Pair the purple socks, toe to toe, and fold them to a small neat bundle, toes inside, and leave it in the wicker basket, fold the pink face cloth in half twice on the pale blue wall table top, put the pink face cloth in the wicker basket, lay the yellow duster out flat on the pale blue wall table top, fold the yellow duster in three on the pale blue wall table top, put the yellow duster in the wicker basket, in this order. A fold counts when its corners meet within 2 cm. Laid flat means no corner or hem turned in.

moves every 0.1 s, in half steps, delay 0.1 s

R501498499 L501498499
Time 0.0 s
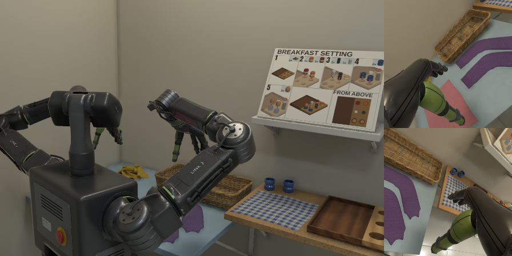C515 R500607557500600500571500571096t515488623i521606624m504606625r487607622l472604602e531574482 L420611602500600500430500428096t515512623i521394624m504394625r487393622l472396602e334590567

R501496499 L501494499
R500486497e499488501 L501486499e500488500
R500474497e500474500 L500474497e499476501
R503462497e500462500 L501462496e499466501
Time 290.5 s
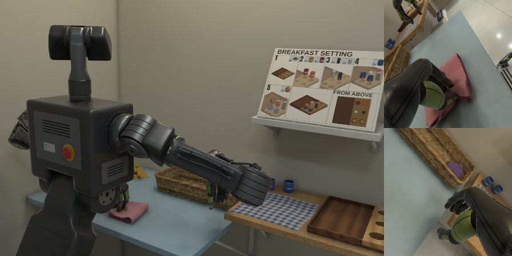C515 R524657572500600500530500595046t515517624i521577626m504577625r488577622l473579609e541601476 L429680605510599496409510539004t516468625i521448626m501450626r487453621l472451610e333609613

L500488500t504461482i498523489
L500478500
L501474501502504504500
L502474504502508510500
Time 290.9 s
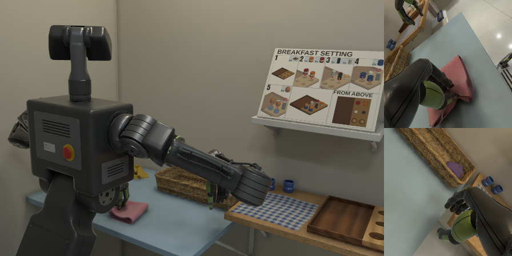C515 R524657572500600500530500595046t515517624i521577626m504577625r488577622l473579609e541601476 L429678605509600497409510539003t516467625i521448626m502451626r487453621l472451610e333608613

L502478504503510511500
L500482503505510513500
L499490501503506508500
hold
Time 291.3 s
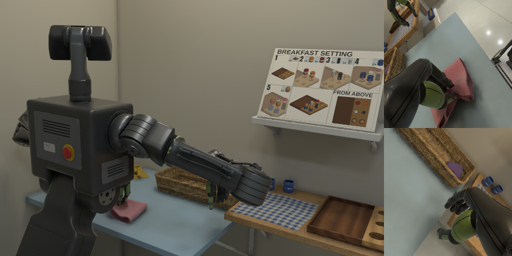C515 R524657572500600500530500595046t515517624i521577626m504577625r488577622l473579609e541601476 L430674606501600499411501546003t517467625i521448626m502451626r487453621l472451610e336607616

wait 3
L497498500t502466485i498519492m503508495r500497501l499498500
Lt500486495i500500499m501493500r499488502l498489502
L494496500t498512500i500478501m501474500r499472502l499471501
L493494502t498523500i500472500m500473499r500472500l501469499
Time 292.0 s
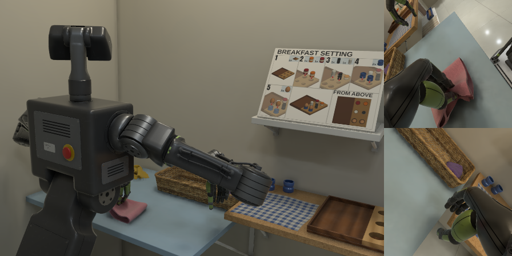C515 R524657572500600500530500595046t515517624i521577626m504577625r488577622l473579609e541601476 L429674607500600499411500546006t517467625i521446627m503445627r487445623l470444611e335606616

L487490505t498526500i499478497m502479498r501482499
L481484509t499515499i500485497m502488498r501491498l502491498
L474482514t500503499i500494499m501495499r501494499l501497499
L470486516500500497500i500498500m500498500
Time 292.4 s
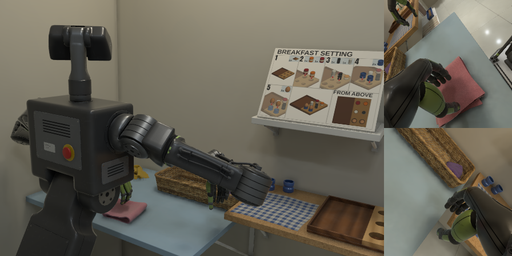C515 R524657572500600500530500595046t515517624i521577626m504577625r488577622l473579609e541601476 L426671608500600499411500546056t515490624i521419625m504419625r487421622l472417609e332603615

L459492525497496492500r500498500
L446498535495494487500
L440502542495492485500
L440506542495492485500
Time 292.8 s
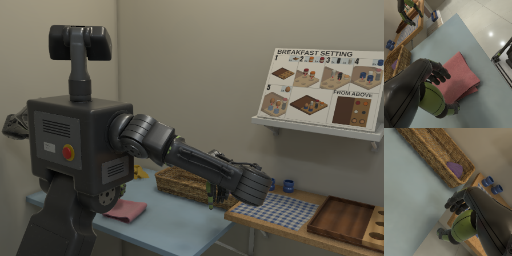C515 R524657572500600500530500595046t515517624i521577626m504577625r488577622l473579609e541601476 L418670614506600497411506544055t515488624i521418625m504418625r487418622l472416609e326598612

L451504536495494487500
L467502524497496492500
L482500511
L494498500500498500500
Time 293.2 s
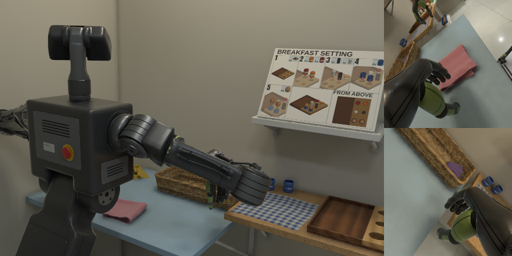C515 R524657572500600500530500595046t515517624i521577626m504577625r488577622l473579609e541601476 L407671622516599493410517539055t515488624i521418625m504418625r487418622l472416609e320593608

hold
L500498497500500500500
hold
hold
L513502482501500501500t500494500i500505500m500505500r500505500l500506500
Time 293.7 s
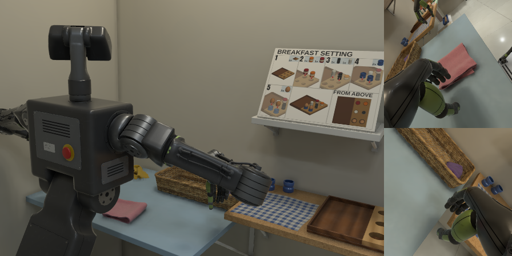C515 R524657572500600500530500595046t515517624i521577626m504577625r488577622l473579609e541601476 L407671622516599493409517539055t515488624i521418625m504418625r487418622l472416609e319593608

L527506468502498504500
L540508456502496504500i500505500m500505500r500505500l500506500e513514509
L547508448502496504500t500500501i500501500m500501500r500504500e519516515
L549510447502496504500t500493500i500503500m500502500
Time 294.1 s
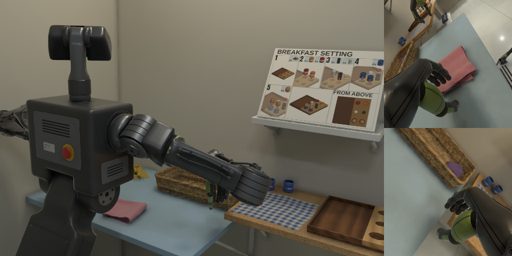C515 R524657572500600500530500595046t515517624i521577626m504577625r488577622l473579609e541601476 L412673616514599494408515537045t515483624i521423625m504423625r487422622l472422609e321595609

L544512451503494506500t500498500m500502500
L530518465502496504500t500493499i500504500m500503500
R499498499 L515524481t500501500i500501500m500501500
L502526491
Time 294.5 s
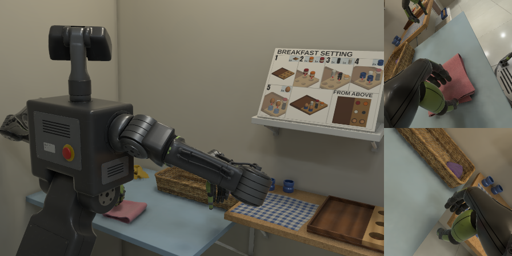C515 R524657572500600500530500595046t515517624i521577626m504577625r488577622l473579609e541601476 L421676607510599497407511534039t515479624i521426625m504425625r487425622l472423609e326600611

L500524497i500499500
L499514499
hold
hold
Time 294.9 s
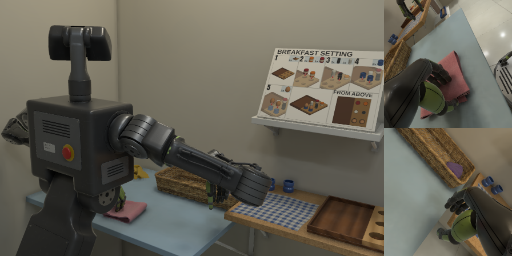C515 R524657572500600500530500595046t515517624i521577626m504577625r488577622l473579609e541601476 L422681606510599496407511534039t515480624i521426625m504426625r487425622l472423609e328603611

hold
Lt500495500i500504500m500505500r500506500l500506500
hold
Li500504500r500506500l500506500
Lt500496500i500504500m500505500r500506500l500505500
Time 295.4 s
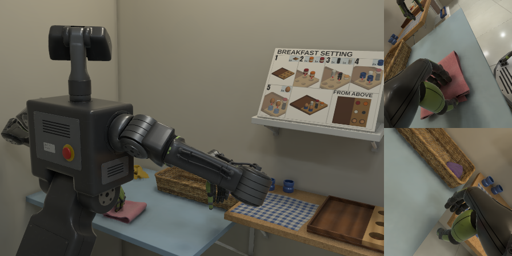C515 R524657572500600500530500595046t515517624i521577626m504577625r488577622l473579609e541601476 L422681606510599496407511534033t515477624i521429625m504429625r487430622l472428609e327603611

Lt500496500i500504500m500505500r500506500l500505500
Lt500496500i500504500m500505500r500506500l500505500
Lt500495500i500504500m500505500r500506500l500505500
Lt500495500i500505500m500505500r500506500l500505500
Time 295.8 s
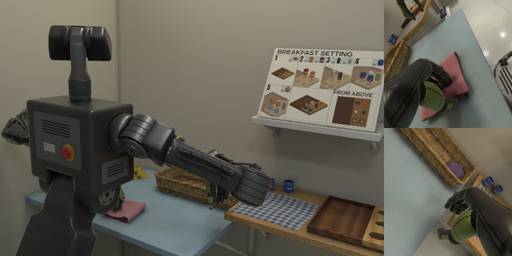C515 R524657572500600500530500595046t515517624i521577626m504577625r488577622l473579609e541601476 L422681606510599496407511534025t515474624i521433625m504434625r487436622l472434609e327603611

Lt500495500i500505500m500506500r500506500l500505500
Lt500495500i500505500m500506500r500506499l501505500
Lt500494500i500506500m500506500r500506499l501505500
Lt500493499i500506500m500507499r500506500l500505500
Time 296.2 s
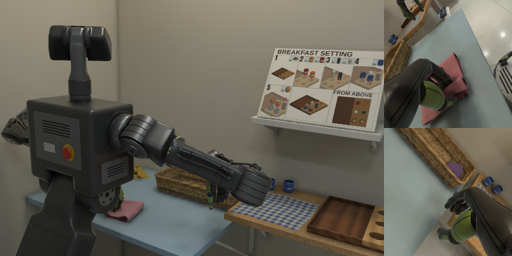C515 R524657572500600500530500595046t515517624i521577626m504577625r488577622l473579609e541601476 L422681606510599496407511534017t515470625i521437626m504439626r487443622l472440609e327603611

Lt500491499i500507500m500507499r500505500l500505500
Lt500496499i500508499m500508499r500506500l500505500
Li500509499m500508499r500505499l500505500
Li500509498m500502498l500505500
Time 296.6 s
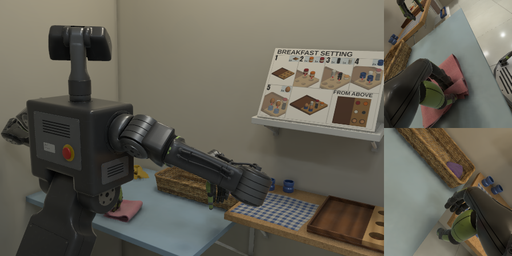C515 R524658572500600500530500595046t515517624i521577626m504577625r488577622l473579609e541601476 L422681606510599496407511534012t515470626i521442627m504443627r487449622l472446609e327603611

Li500508498m500501498
Lt500486497m500505498
Lt502473491i499512495m501509497
Lt504461484i498518492m501512495
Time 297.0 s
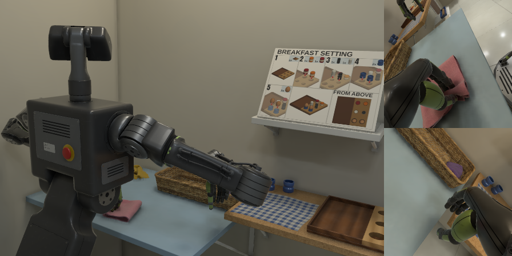C515 R524657572500600500530500595046t515517624i521577626m504577625r488577622l473579609e541601476 L422681606510599496407511534010t515471626i522447626m504445626r487452622l472451609e327603611

Lt505459481i497520490m501513494
hold
Li498521490
hold
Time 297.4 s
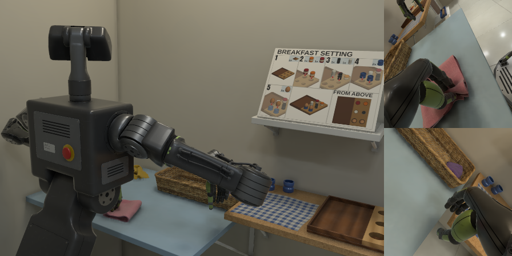C515 R524657572500600500530500595046t515517624i521577626m504577625r488577622l473579609e541601476 L422681606510599496407511534005t516467625i523447626m503447626r487452622l472451609e327603611

Lm501513494
Li497522490
L501496499t505461481
L504488498i497523490m504512494
L504482498
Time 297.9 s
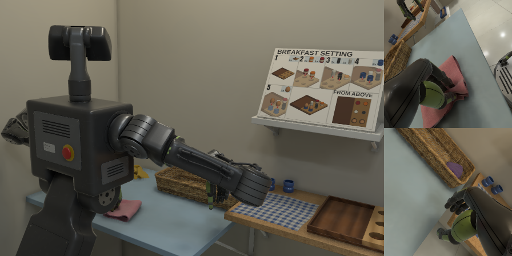C515 R524657572500600500530500595046t515517624i521577626m504577625r488577622l473579609e541601476 L422681606510599496407511534004t515467625i521447626m501449626r487453621l472451609e327603611

L504480498t504461481
L504484498m500513493
Lt503461481
hold
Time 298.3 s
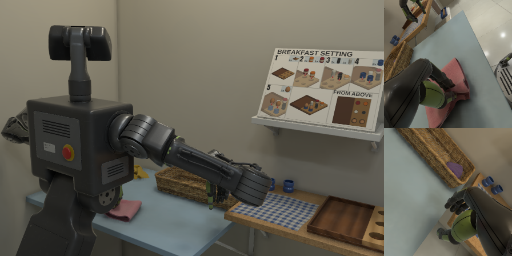C515 R524657572500600500530500595046t515517624i521577626m504577625r488577622l473579609e541601476 L423677606510599497407511534003t516466625i522447626m504448626r487453621l472451609e327602612

Li496524489
Lt504461481
L500494494
L500490492
L501488490m504513494
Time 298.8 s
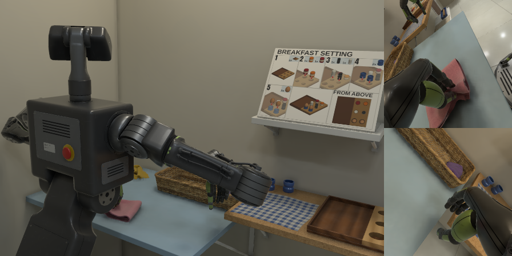C515 R524657572500600500530500595046t515517624i521577626m504577625r488577622l473579609e541601476 L423676605510599496407511534003t516465625i522447626m501449626r487453621l472451609e327602612

L502486489
L502490491
hold
hold
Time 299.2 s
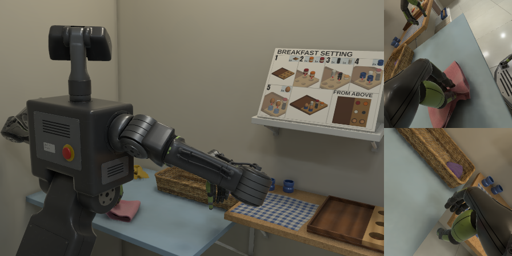C515 R524657572500600500530500595046t515517624i521577626m504577625r488577622l473579609e541601476 L424675603510599497407511534002t516466625i522447626m501450627r487453621l472451609e327601612

L499498499t504460481
hold
L497496497t503465484i497520491m503509494r500498501l499497501
Lt500486494i498503498m502496498r500491501l498488502
L496496499t499511499i499482500m502477501r498475501l499476501
L494494500t499520500i500483499m502477499r499474500l501476500
L490492502t499523500i500479498m502480498r501481500
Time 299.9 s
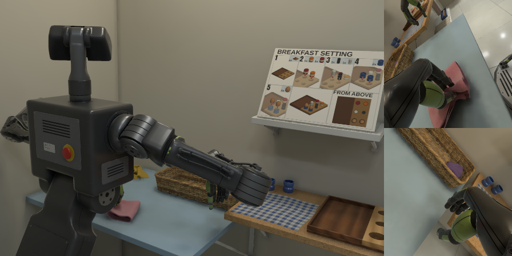C515 R524657572500600500530500595046t515517624i521577626m504577625r488577622l473579609e541601476 L423674603510599497407511534009t516465624i521441627m502441626r487443622l470439611e327601612

L483486504t500513500i500488498m501491498r502491499l502492499
L478482507t500503500i500494500l501495499
L472484510500498500500
L464488519500496497500i500501500m500501500r500499500
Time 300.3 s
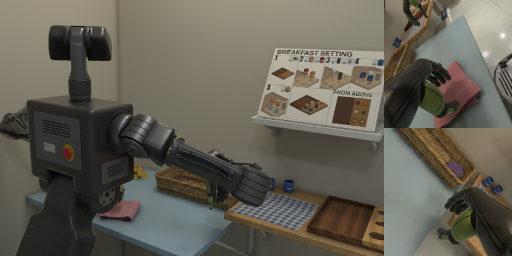C515 R524657572500600500530500595046t515517624i521577626m504577625r488577622l473579609e541601476 L420672605510599497407511534048t515485624i521422625m504422625r488423622l473422610e324597611

L453492530498494493500
L445498539497492492500
L441500544497490492500
L447500541500492492500
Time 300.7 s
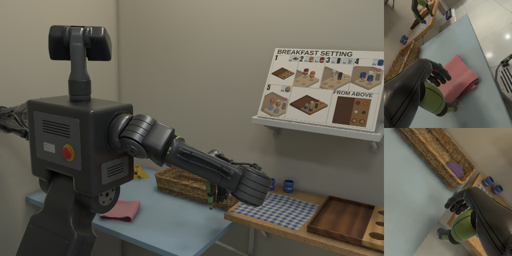C515 R524657572500600500530500595046t515517624i521577626m504577625r488577622l473579609e541601476 L409670612515599495406516529046t515484625i521423625m504423625r488422622l473420609e316588606

L459500530498494493500
L477498517498496496500
L490498508
hold
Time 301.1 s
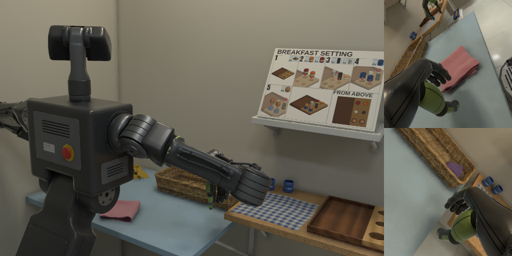C515 R524657572500600500530500595046t515517624i521577626m504577625r488577622l473579609e541601476 L402670618520598494405521525046t515484625i521423625m504423625r488422622l473420609e315584604

L500498497
hold
hold
L515506498500496494500t500499500m500499501r500501500l500501500
L534514496498492487500t500494499i500502500m500501500
